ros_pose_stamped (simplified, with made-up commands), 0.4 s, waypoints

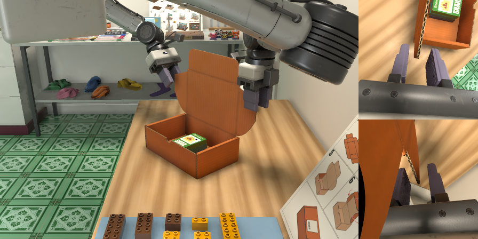R 455 -134 185, -2 -1 -100, 98 19 -2, 30. L 390 195 168, 12 -67 -73, -98 -19 2, 30. Base. Camera -119 -817 510, 43 82 -39, 88 -47 -1
right_pose: {position: {x: 0.4548, y: -0.1344, z: 0.1850}, orientation: {x: -0.635, y: -0.773, z: 0.010, w: 0.006}}
right_gripper: {position: 0.0302}
left_pose: {position: {x: 0.3901, y: 0.1951, z: 0.1677}, orientation: {x: 0.720, y: -0.590, z: 0.278, w: 0.239}}
left_gripper: {position: 0.0297}
base: {forward: 0.0000, left: 0.0000, turn_left: 0.000}

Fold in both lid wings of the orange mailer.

right_pose: {position: {x: 0.4551, y: -0.1343, z: 0.1813}, orientation: {x: -0.635, y: -0.773, z: 0.009, w: 0.006}}
right_gripper: {position: 0.0017}
left_pose: {position: {x: 0.3905, y: 0.1925, z: 0.1652}, orientation: {x: 0.720, y: -0.589, z: 0.278, w: 0.238}}
left_gripper: {position: 0.0000}
